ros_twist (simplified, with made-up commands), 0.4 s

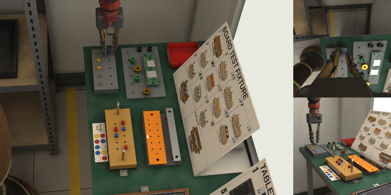R 654 39 57, -1 -1 -100, 86 -51 0, 22. Camera -51 -949 1386, 41 44 -80, 79 -61 7

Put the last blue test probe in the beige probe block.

twist: {linear: {x: -0.001, y: 0.001, z: -0.014}, angular: {x: 0.00, y: 0.00, z: 0.00}}
gripper: {position: 0.022}
